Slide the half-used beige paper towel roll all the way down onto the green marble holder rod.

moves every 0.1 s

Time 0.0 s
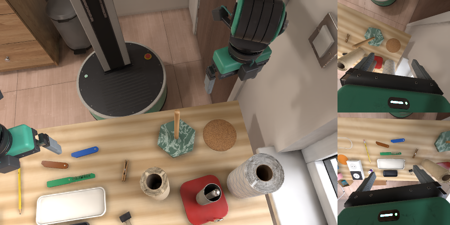C568 R417642279500600500594500535110e334594321 L534638327500600500594500535110e551621411

R500499501 L500499501
L495499497498500499500e500497497
L488498492495501499500e502493495
L479498484492501498500e504487493
L470498476488502496500e505482489
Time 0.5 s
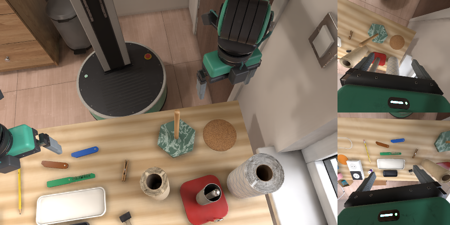C568 R418642279500600500594500535110e334594321 L528638321503600491594500534110e552618410

L464500471485502495500e499487486
L461503468484502496500e489500484
L460506468484502496500
L460510468484502496500
L461513469483503495500
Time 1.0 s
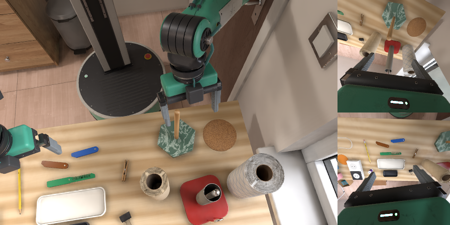C568 R417642278500600500594500535110e334594321 L507642303511593464595501530110e547618402

L462516469483503495500e472521489
L463519471483502495500
L465522472483502495500
L467524473483502495500
L470522476484502496500
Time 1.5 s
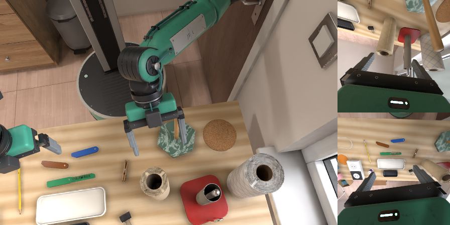C568 R417642278500600500594500535110e334594321 L489653287517576438596500527110e533628398

L475520482489502497500
L483515488494501498500
L490509494
hold
L500499501
hold
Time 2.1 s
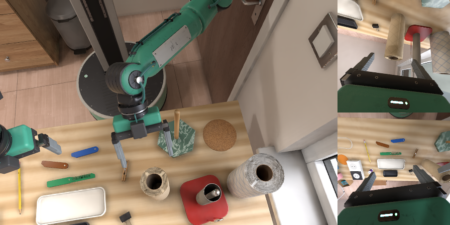C568 R417642278500600500594500535110e334594321 L482659282518571432597500525110e525632396

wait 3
L501498502
hold
hold
L501500500
L503506494
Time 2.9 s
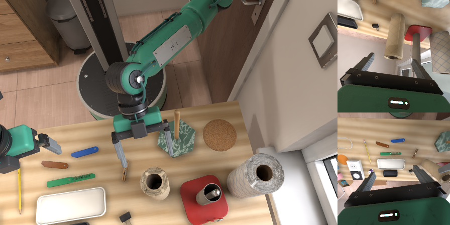C568 R417642279500600500594500535110e334594321 L483659282518571432597500525110e525632396

L505513487e495497493
L507521479
L509525474500500501500
L508525476
L506520480
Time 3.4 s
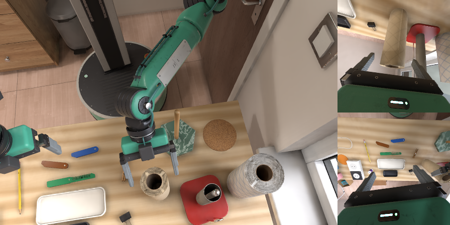C568 R417642278500600500594500535110e334594321 L486670270518571432597500525110e520631391

L504515486
L503511490
L502505496
L501500500
hold
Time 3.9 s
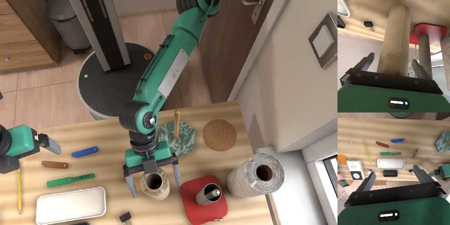C568 R417642278500600500594500535110e334594321 L488676265518571432597500525110e516631388

L501499502500500500460
L501499501500500500460
L500499501500500500460
L500499501500500500478
hold
